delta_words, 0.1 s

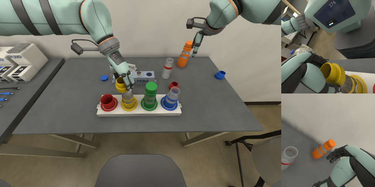R 245 233 416, 0 100 -1, 34 1 94, 63, tips 13 2 104, 18 77 105, 4 77 105. L -65 262 234, -1 100 -1, -74 0 67, 40, tips 13 -12 105, 17 -67 105, 3 -63 105. Base. Head 0 43. Camera 442, 0 81 59, 100 0 0

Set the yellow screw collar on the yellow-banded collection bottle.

R right 4 tipaway 0 close 1t500500500i500500500 L right 5 down 2 away 1 tipaway 1 ccw 2 tipright 1 close 15t503468490i499523494m500510496 B500500500
